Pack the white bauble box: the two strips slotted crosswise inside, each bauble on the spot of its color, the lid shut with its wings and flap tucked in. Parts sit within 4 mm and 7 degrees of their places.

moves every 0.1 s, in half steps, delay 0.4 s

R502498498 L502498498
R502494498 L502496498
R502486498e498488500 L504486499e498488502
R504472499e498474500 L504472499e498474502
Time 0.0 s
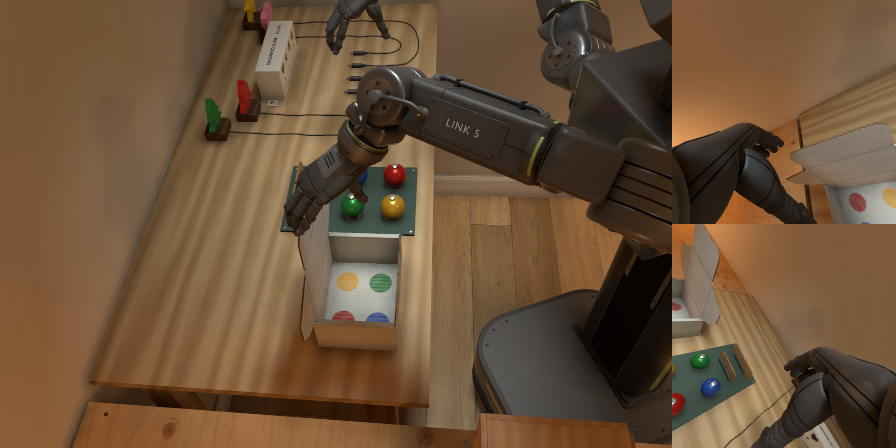C551 R493672495500600500405500470081t513490603i518589604m503590605r489590602l476588586e579642540 L480663389500600500595500531081t513510603i518411604m503410605r489410602l476412586e565619350

R504456499e500458500 L504456499e498458502
R504442499e498448500 L504442499e498450502
R502432498e496444499 L502434498e497444504
R502430498e496442499 L502432498e497442504
R502436498e496442499 L502436498e498442502
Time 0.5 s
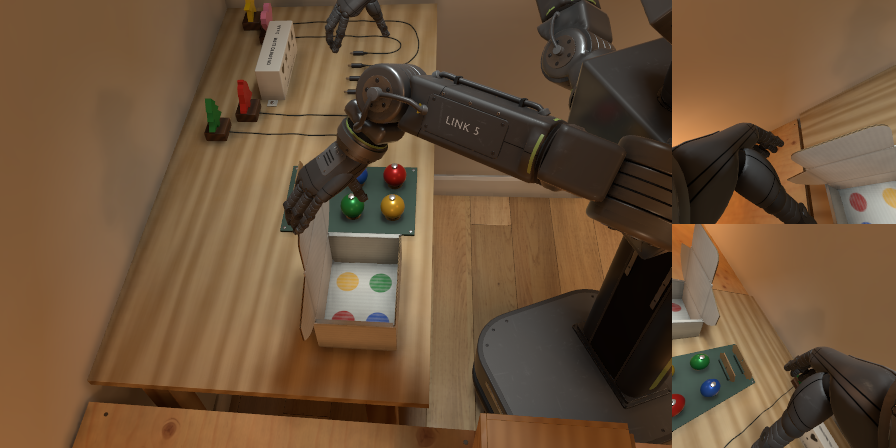C551 R493668495500600500405500470081t513490603i518589604m503590605r489590602l476588586e579638540 L480659389500600500595500531081t513510603i518411604m503410605r489410602l476412586e565616350

R502440498e498442500 L502440498e498442502
R504438499e498442500 L504438499e498442502
R504438499e498442500 L504438499e498444502
R504442499e498444500 L504442499e498444502
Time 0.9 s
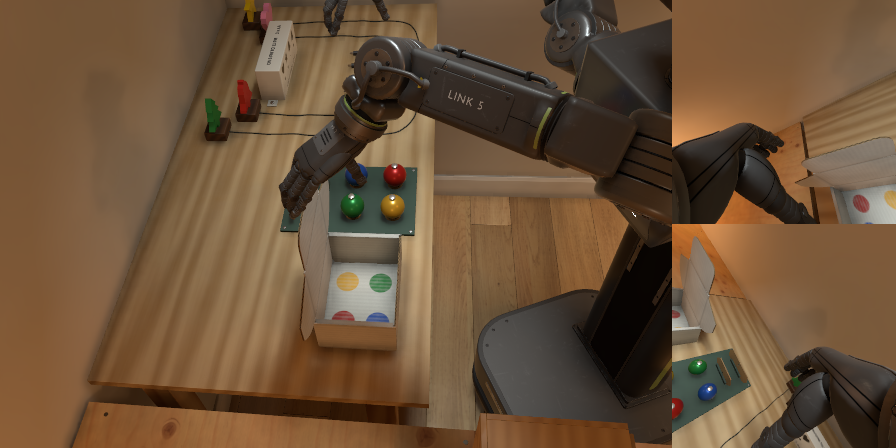C551 R493658495500600500405500470081t513490603i518589604m503590605r489590602l476588586e578629539 L480649389500600500595500531081t513510603i518411604m503410605r489410602l476412586e565607351

R502444500e498444500 L502444498e498446502
R502442498e498444500 L502444498e498446502
R502444498e498444500 L502444498e498446502
R504444499e498446500 L504444499e498446502
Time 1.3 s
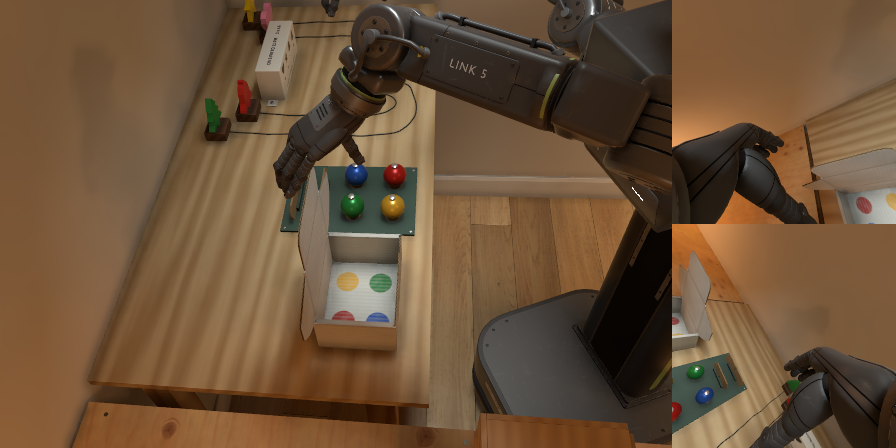C551 R493648495500600500405500470081t513490603i518589604m503590605r489590602l476588586e578620539 L480639389500600500595500531081t513510603i518411604m503410605r489410602l476412586e565597350

R504444499e498446500 L504444499e498446502
R504444499e498446500 L504444499e498446502
R502448498e498446500 L504448499e498446502
R502458498e500450502 L502458498e496450499
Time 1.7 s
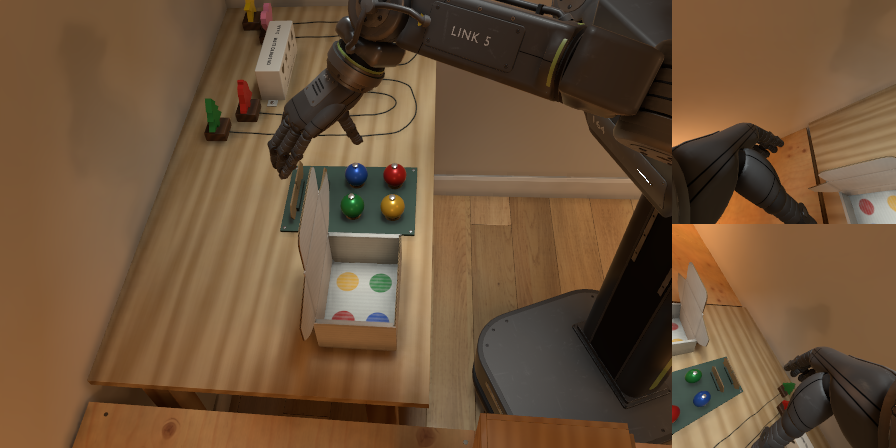C551 R493640495500600500405500470081t513490603i518589604m503590605r489590602l476588586e578611539 L480632389500600500595500531081t513510603i518411604m503410605r489410602l476412586e565588351

L502474498
hold
R504494499
hold
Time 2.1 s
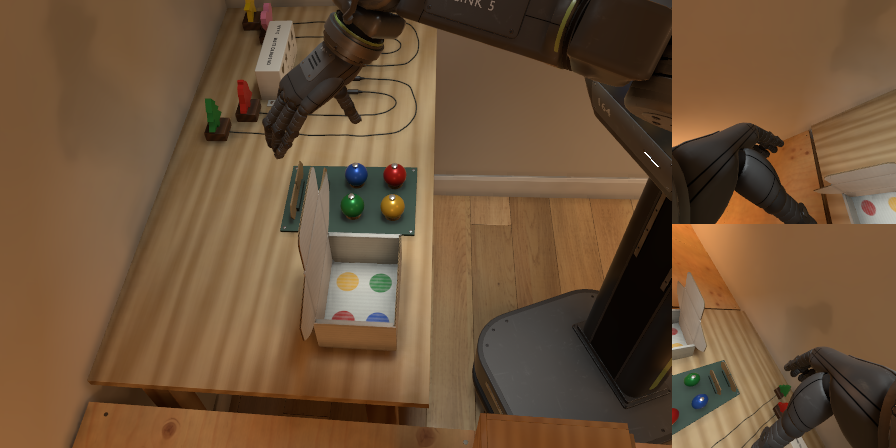C551 R493632495500600500405500470081t513490603i518589604m503590605r489590602l476588586e578602539 L480623389500600500595500531081t513510603i518411604m503410605r489410602l476412586e565580350

hold
hold
hold
B501502495
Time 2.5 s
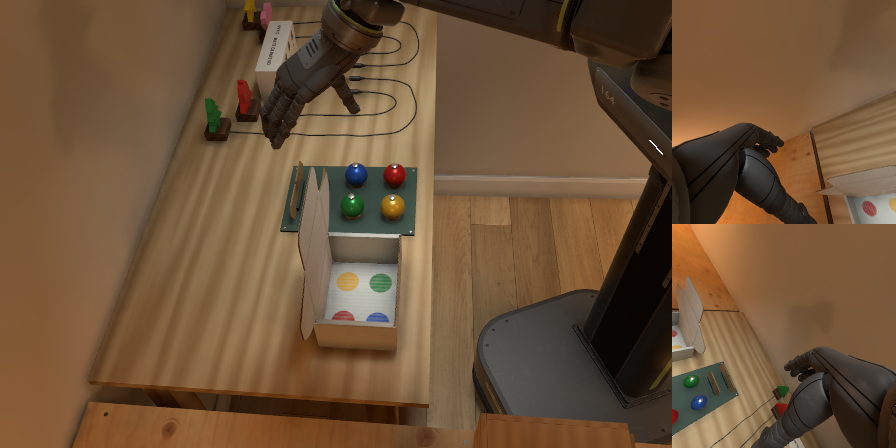C551 R493630496500600500405500470081t513490603i518589604m503590605r489590602l476588586e579600540 L480621389500600500595500531081t513510603i518411604m503410605r489410602l476412586e564578350

R502498498 L504498499 B505506482
B510511465
B514516450
B517520439
B520523431
B521524427
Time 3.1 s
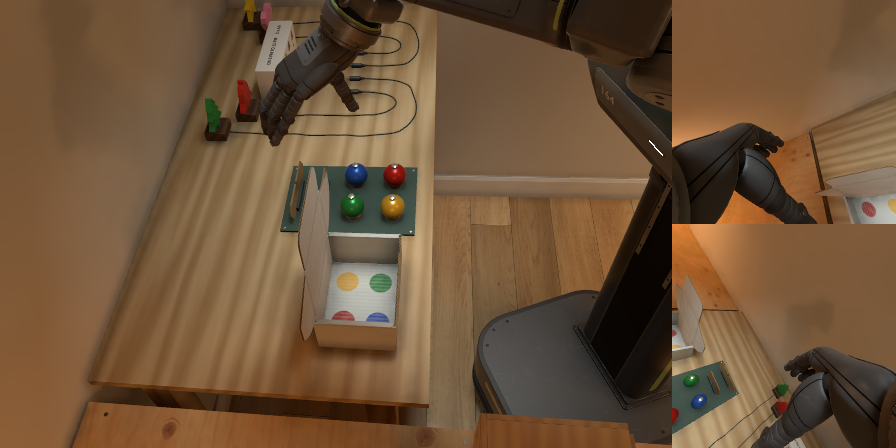C551 R495630498500600500404500473081t513490603i518589604m503590605r489590602l476588586e583600539 L479621392500600500596500527081t513510603i518411604m503410605r489410602l476412586e560577350

B521523428
B519521434
B516518444
B512514457
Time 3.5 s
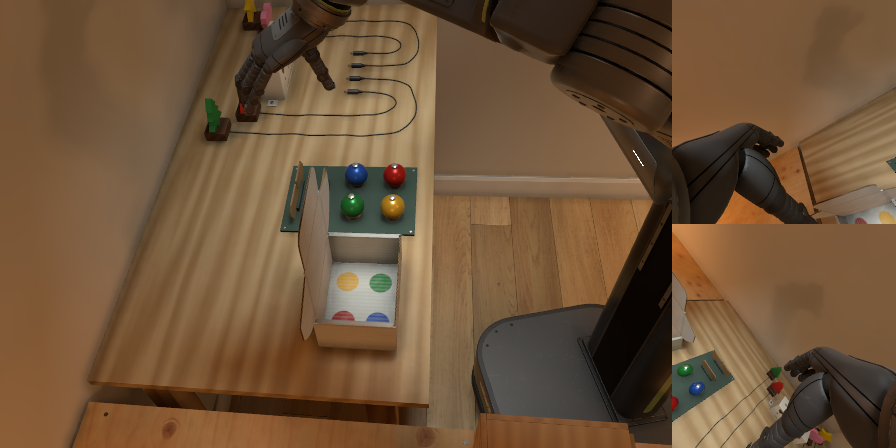C551 R505630508500600500400500490081t513490603i518589604m503590605r489590602l476588586e600600532 L470621407500600500600500510081t513510603i518411604m503410605r489410602l476412586e542578352

B508509473
B503504489
hold
hold
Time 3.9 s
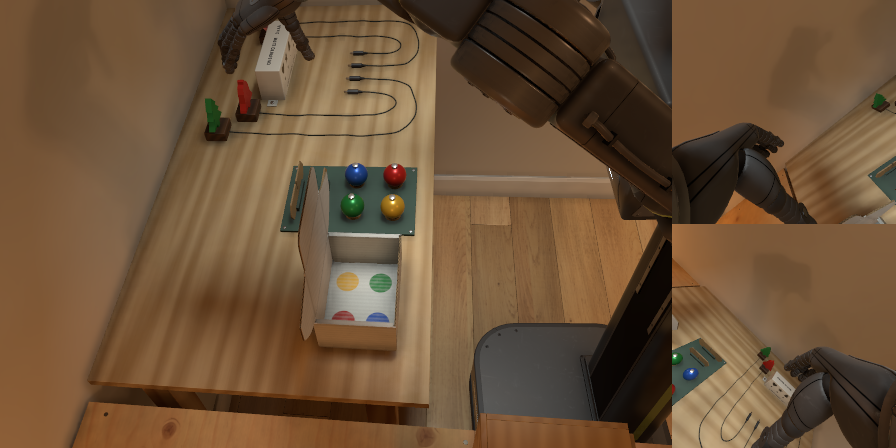C551 R517630518500600500400500509081t513490603i518589604m503590605r489590602l476588586e614600525 L464621424500600500600500492081t513510603i518411604m503410605r489410602l476412586e526577357

hold
hold
hold
hold
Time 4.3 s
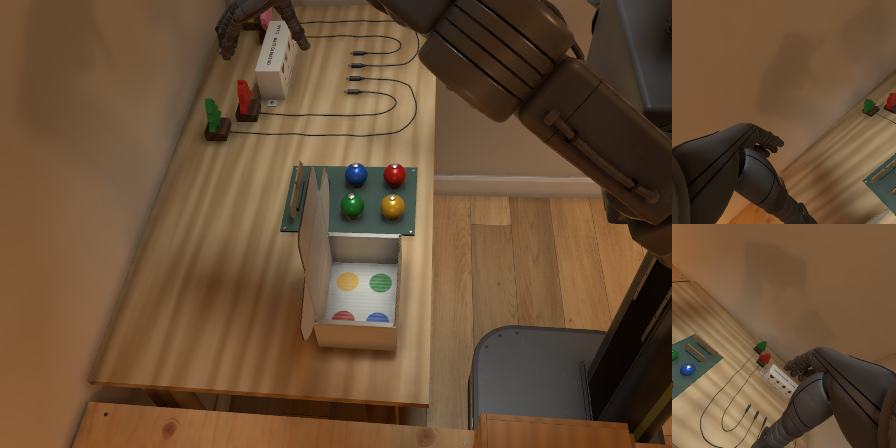C551 R519630519500600500401500512081t513490603i518589604m503590605r489590602l476588586e616600523 L464621427500600500599500488081t513510603i518411604m503410605r489410602l476412586e525577357

hold
hold
hold
L501502492500502498500
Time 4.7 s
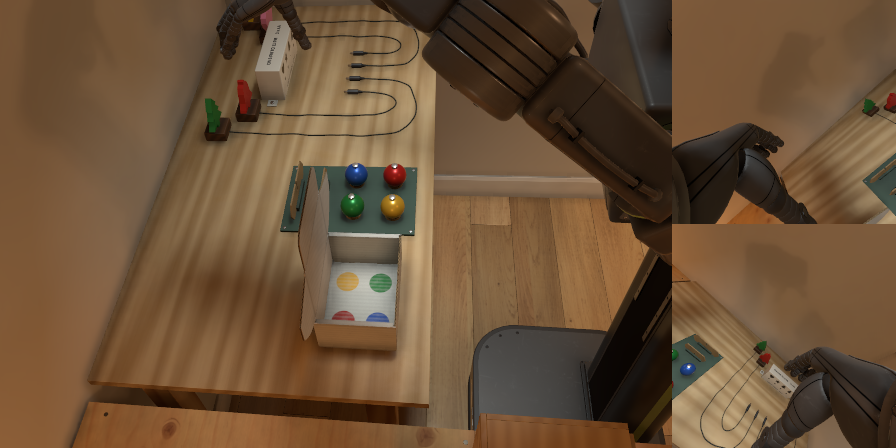C551 R519630519500600500401500512081t513490603i518589604m503590605r489590602l476588586e616600523 L464621427500600500599500488081t513510603i518411604m503410605r489410602l476412586e525577357

L500510484497510496500
L498522469495520489500
L496536455492532485500
L494548437491544479500
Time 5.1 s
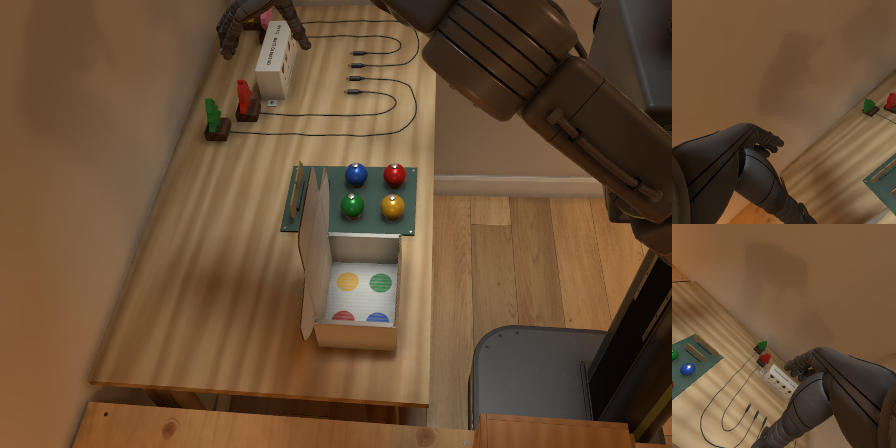C551 R519630519500600500401500512081t513490603i518589604m503590605r489590602l476588586e616600523 L464621427500600500599500488081t513510603i518411604m503410605r489410602l476412586e525577357

L495562421491556477500
L495572404493568475500
L497582391497578477500
L498592379500586482500
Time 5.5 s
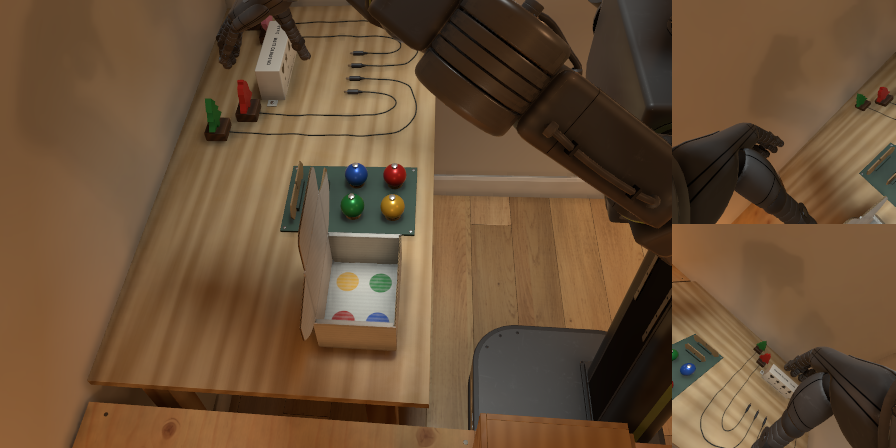C551 R519630519500600500401500512081t513490603i518589604m503590605r489590602l476588586e616600523 L463625422506600496597494477081t513510603i518411604m503410605r489410602l476412586e521581350

L502600367506592489500
L505604357510594497500
L512606350515594506500
L516606349518590515500
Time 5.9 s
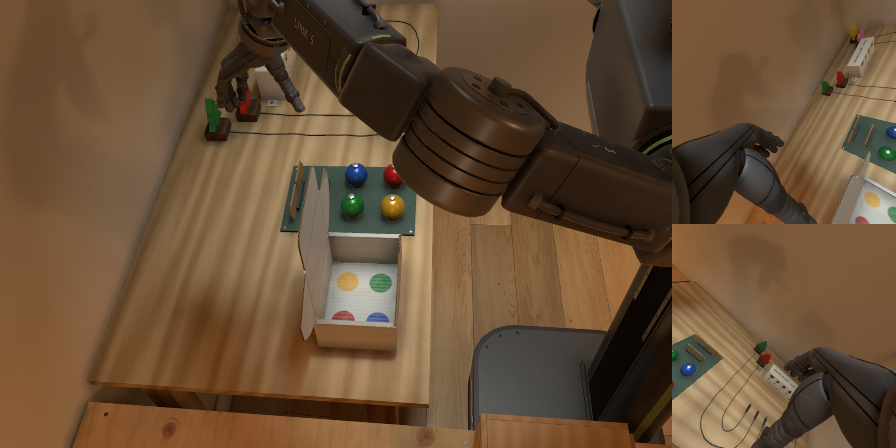C551 R519630519500600500401500512081t513490603i518589604m503590605r489590602l476588586e616600523 L463638405516598487577479439081t513510603i518411604m503410605r489410602l476412586e515593333

L524604350519584523500
L528598352518576529500
L533590359518568535500
L536580370515562536500
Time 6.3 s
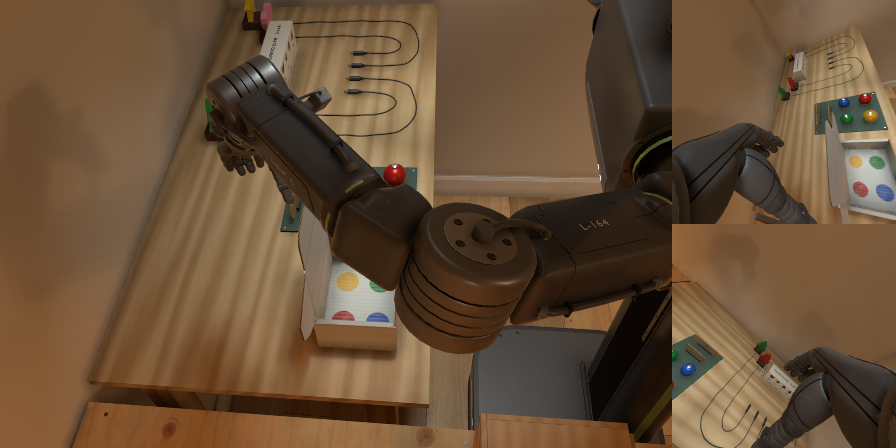C551 R519630519500600500401500512081t513490603i518589604m503590605r489590602l476588586e616600523 L463653385511599487542483411081t513510603i518411604m503410605r489410602l476412586e517612312

L538568382513554538500
L538554398509544536500
L534542416506536531500
L529530433503528525500
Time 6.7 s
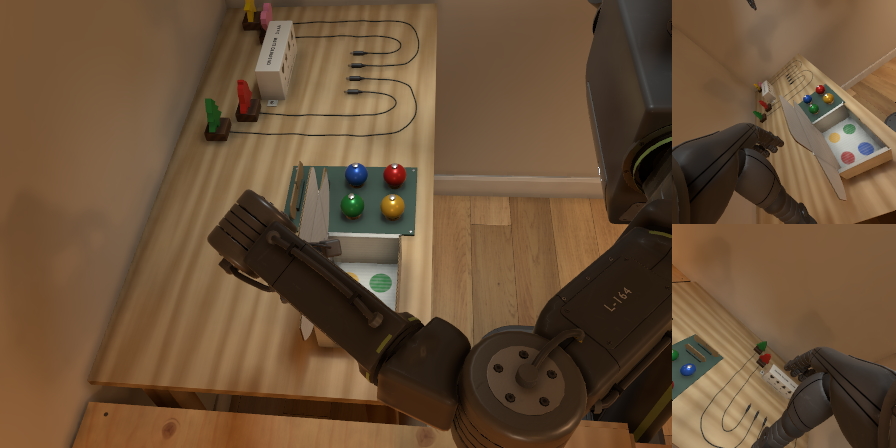C551 R519630519500600500401500512081t513490603i518589604m503590605r489590602l476588586e616600523 L466669363491600497503497400081t513510603i518411604m503410605r489410602l476412586e529626295

L523522453502520518500
L516512472
hold
hold
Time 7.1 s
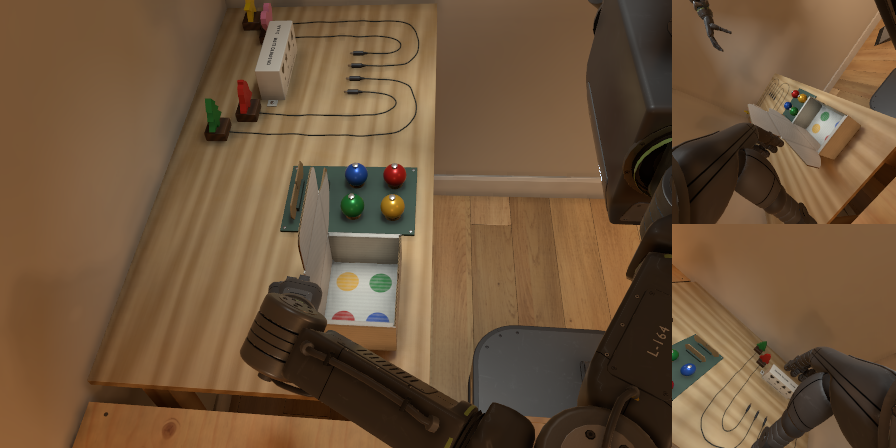C551 R519630519500600500401500512081t513490603i518589604m503590605r489590602l476588586e616600523 L472678346471595508477501403081t513510603i518411604m503410605r489410602l476412586e541631286

hold
hold
hold
hold
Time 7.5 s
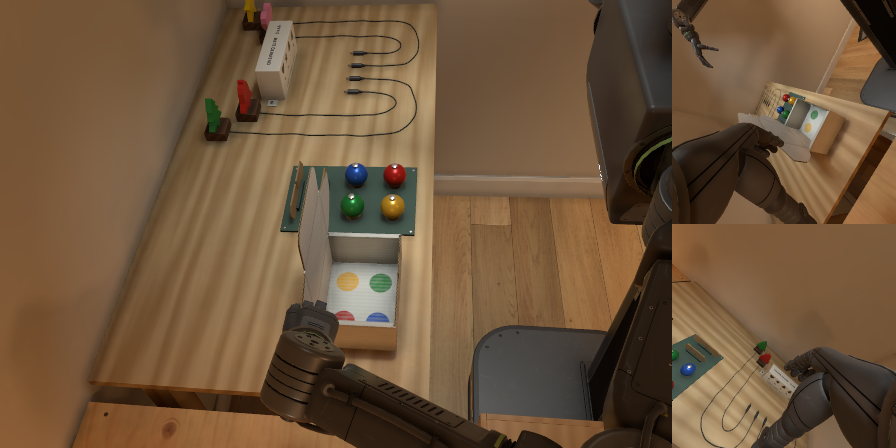C551 R519630519500600500401500512081t513490603i518589604m503590605r489590602l476588586e616600523 L473680342467594510472500404081t513510603i518411604m503410605r489410602l476412586e544632284

hold
L504498501
hold
hold
L502498498
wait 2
R502500500
R502508502498502500500
R499524506492506499500e492522511
R495548509486510496500e487542520
R487572508478512495500e480562530
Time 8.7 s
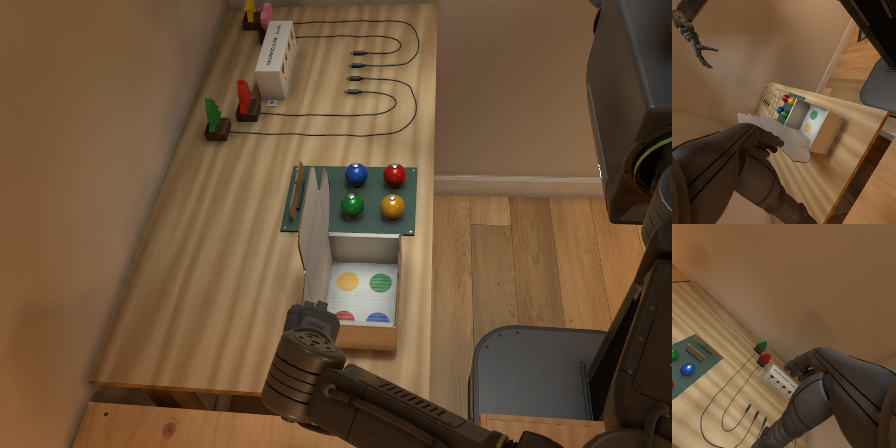C551 R519630519500600500401500512081t513490603i518589604m503590605r489590602l476588586e616600523 L473680342468594510472500404081t513510603i518411604m503410605r489410602l476412586e544632284

R477598503473516492500e465580536
R467620488469516488500e451594538
R454640464470514484500e428604537
R440650435472510480500e405608534
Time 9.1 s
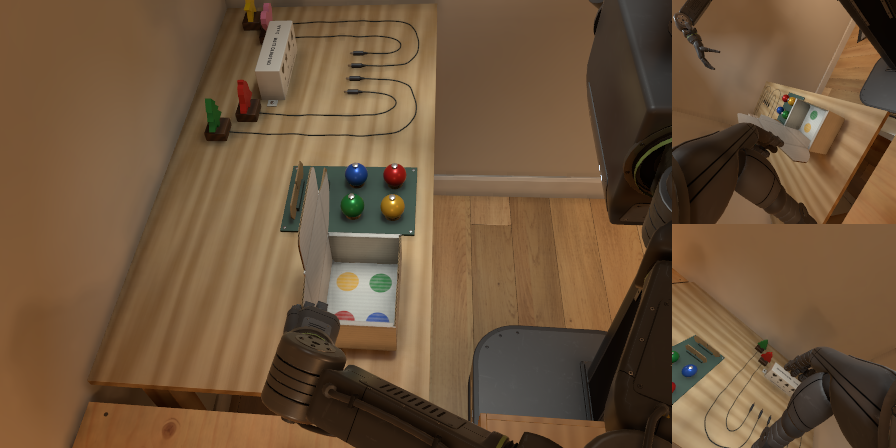C551 R518636520501600494401502516081t513490603i518589604m503590605r489590602l476588586e614605526 L473680342468594510472500404081t513510603i518411604m503410605r489410602l476412586e544632284

R428654404477506477500
R420650372485500476500
R420642346497494475500e338598492
R424628332509488477500e326552476
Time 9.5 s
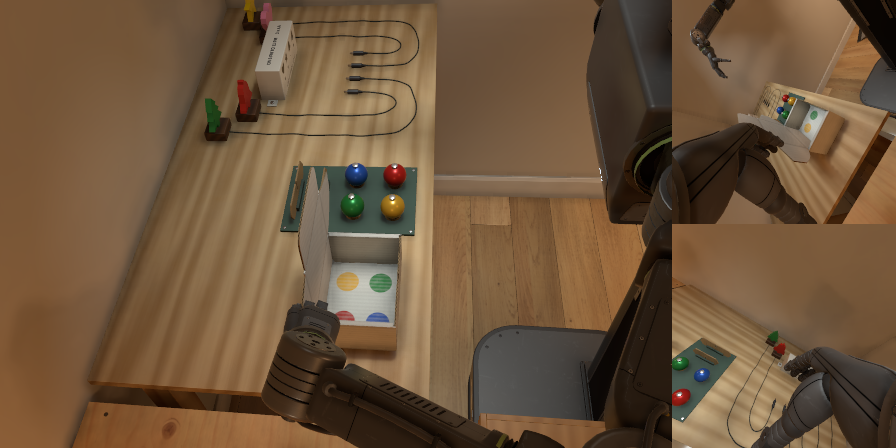C551 R512657515508597476404513523081t513490603i518589604m503590605r489590602l476588586e605621532 L473680342468594510472500404081t513510603i518411604m503410605r489410602l476412586e544632284

R432608329524484483500e320514459
R443588341538482489500e320482443
R452570364551482499500e328460428
R458554393557482508500e344440416 Le498500500
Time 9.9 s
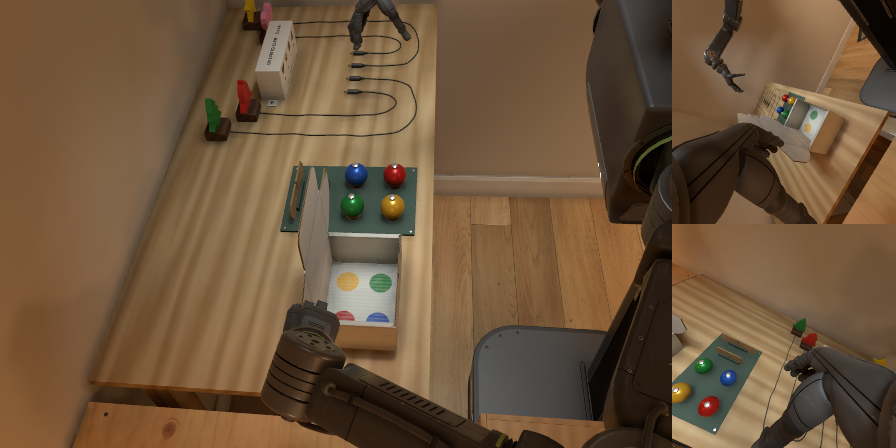C551 R499681494522593471406528520081t513490603i518589604m503590605r489590602l476588586e581637532 L473680342468594509472500404081t513510603i518411604m503410605r489410602l476412586e544632284

R459536428562482517500e363424409
R461520458564482523500e387416408
R460502484561484528500e411414411
R461490503557486530500e429418412
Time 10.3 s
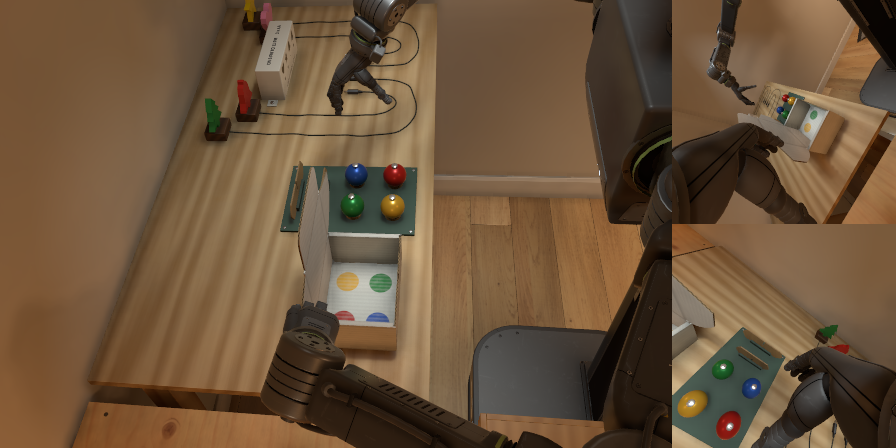C551 R489695469527596500405527517081t513490603i518589604m503590605r489590602l476588586e553633522 L473680342468594509472500404081t513510603i518411604m503410605r489410602l476412586e545632284

R462480515551488529500e448424422
R467476520541492526500e462436434
R473476521532494520500e475450448
R484482516520496515500e484468466
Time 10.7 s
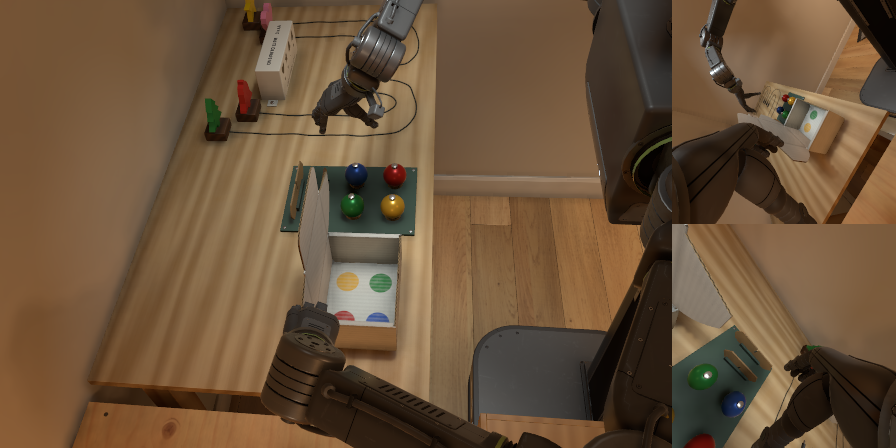C551 R482696467512593534401507515081t513490603i518589604m503590605r489590602l476588586e537619508 L473680342468594510472500404081t513510603i518411604m503410605r489410602l476412586e545632284

hold
hold
hold
hold
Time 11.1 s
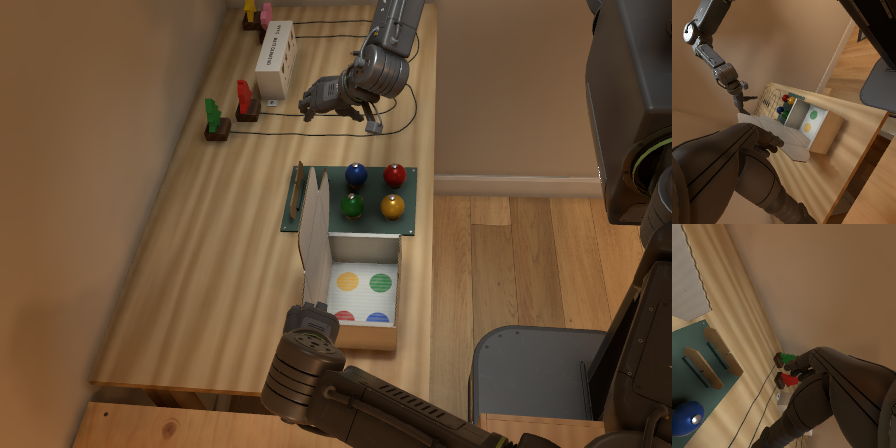C551 R477692470501587549401495512081t513490603i518589604m503590605r489590602l476588586e532610499 L473680342468594510472500404081t513510603i518411604m503410605r489410602l476412586e545632284

hold
hold
R504498501
R506498503
hold
R504498503
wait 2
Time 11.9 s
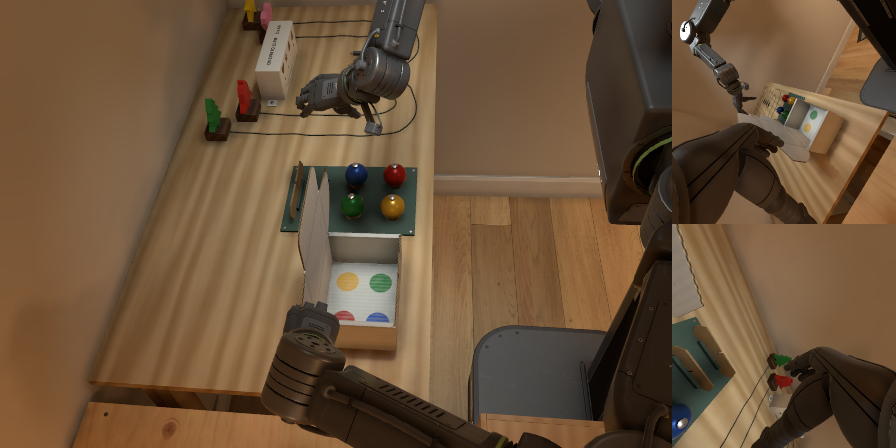C551 R477692470500586550401493511081t513490603i518589604m503590605r489590602l476588586e532609499 L473680342468594510472500404081t513510603i518411604m503410605r489410602l476412586e545632284

Lm500501500
Li498500500m500513500r500507501l500501501
Li497500500m500540488r500532497l501517506
Li496500500m501547471r501553476l505544499
Li497500500m502537460r502547460l506553476
Lm502516468r501525458l504536460
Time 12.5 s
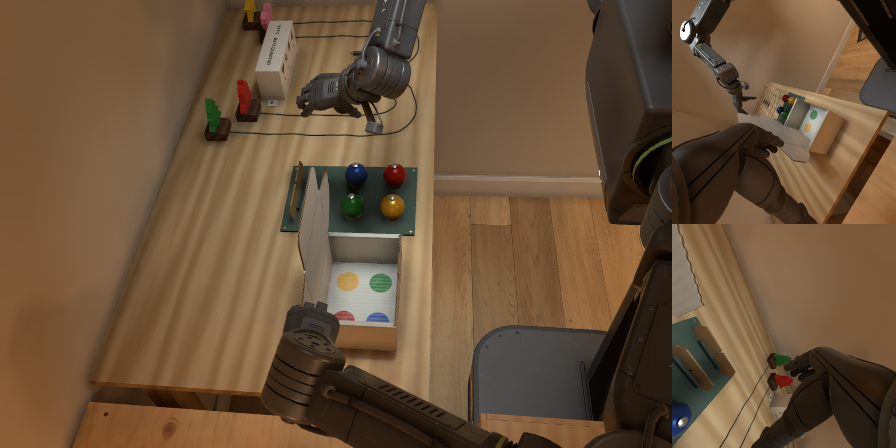C551 R477692471500586550401493511081t513490603i518589604m503590605r489590602l476588586e532609499 L473680342468594510472500404081t513510603i518411604m503411605r489410602l476412586e545632284

Li499500500r501505475l501513466
Lr500500492l500499485
Lr501500498l500500496
Lr500500498l501500498
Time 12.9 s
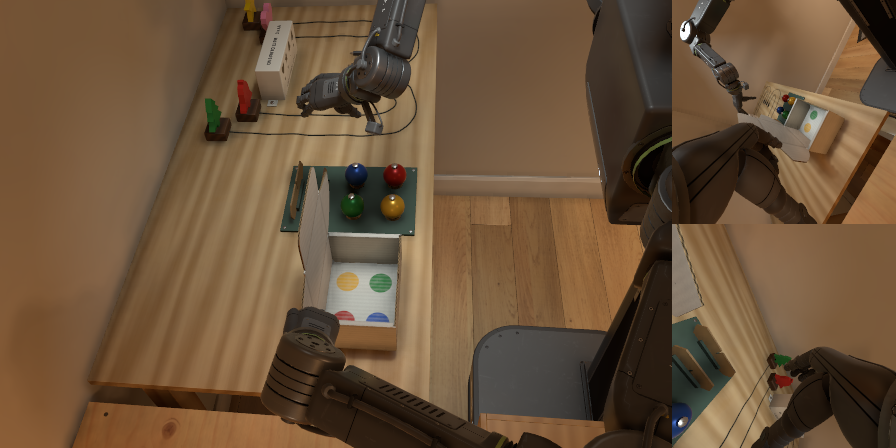C551 R477692471500586550401493511081t513490603i518589604m503590605r489590602l476588586e532609499 L473680342468594510472500404061t513510603i513411604m505462568r491467566l482467567e545632284

Ri501500500r500493501l500499501
Rm501500500r500468497l501483506
Ri502500500m502500500r501447476l505456499
Rr502454458l506447476
Rr502475461l504464460
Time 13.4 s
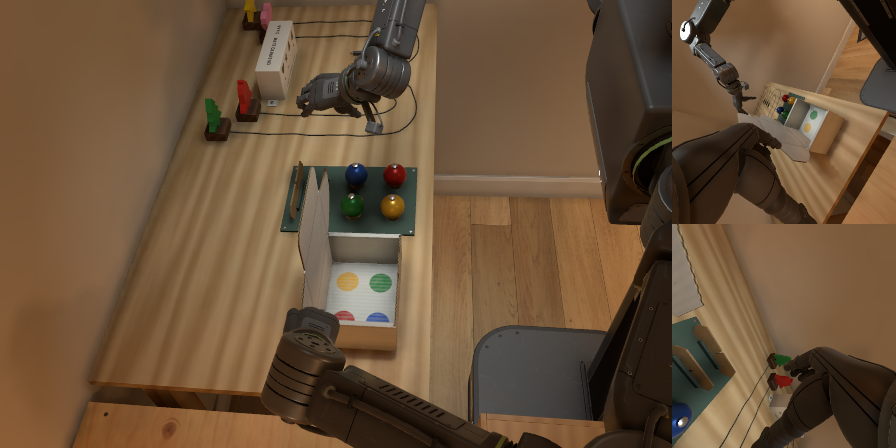C551 R477692471500586550401493511081t513490603i518589604m503590605r489590602l476588586e532609499 L473680342468594510472500404061t513511603i513411604m505463563r492467556l482467551e545632284

Rr500496477l501487466
Rr500499493l500501485
Rr500500495l500501495
R500510500t500505501i500492501m500494500
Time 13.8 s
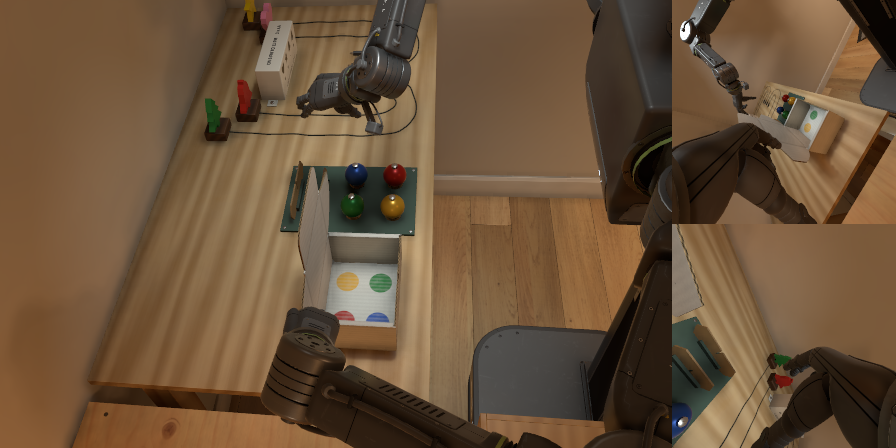C551 R477692471500586550401493511081t513490603i520589604m505590605r491535572l482537577e532609499 L473680342468594510472500404061t513511603i513411604m505463563r491466556l482467550e545632284

R494526499t500511501i500486501m500489500
R486548498t500511501i500486501m500488500
R480568497t500513500i500489500m500488500
R476582497t500512500i500489500m500488500e470556472
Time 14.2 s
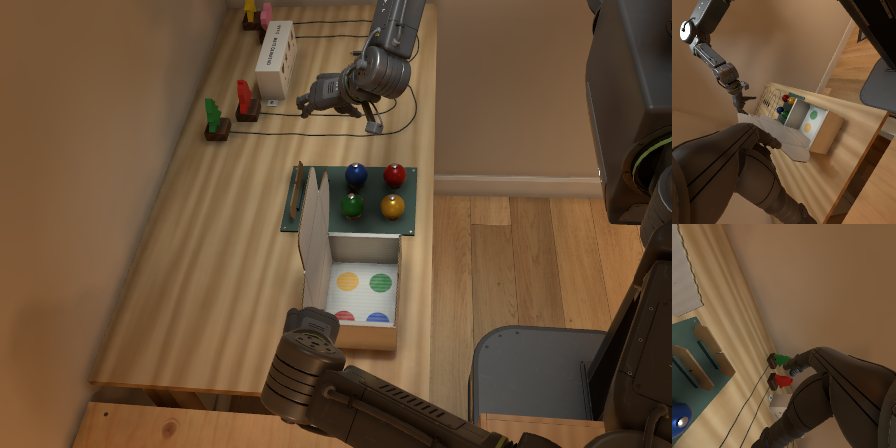C551 R477692471500586550401493511081t513490604i520587605m505589605r491533557l482533551e532609499 L473680342468594510472500404061t513511603i513411604m505463563r491466556l482467550e545632284

R475588495500498500500t500512500i500489500m500488500e468562465
R475588495t500513500i500489500m500488500e471562464
R478584495t500511500m500488500e477568473
R484578498t500509500i500494500m500495500e486574484
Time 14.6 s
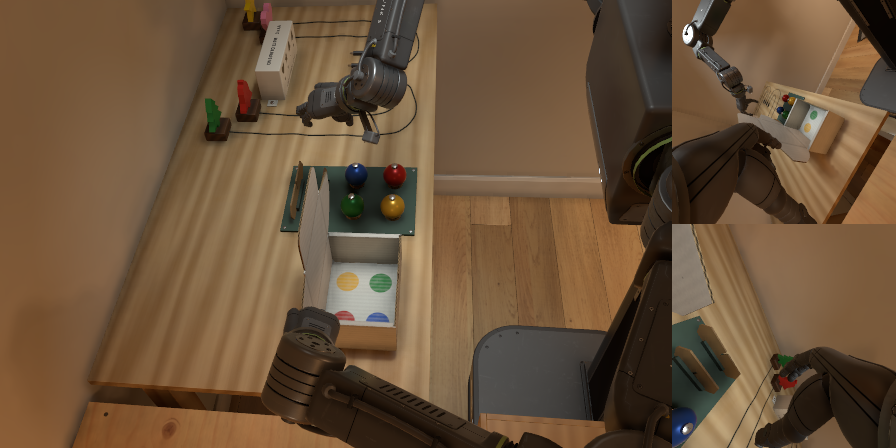C551 R474700470500586550401493511057t513504605i520572606m505575605r491534556l482533550e528616496 L473680342468594510472500404061t513511603i513411604m505463563r491466556l482467550e545632284

R492572499t500503500i500496500m500495500e493572491 Le496504503
R498566500500500500500t500503500m500497500
R500556500t500505499i500496499m500496499r500500499l501500499
R502544500t500502500i500499500m500499500l501500500e502546498
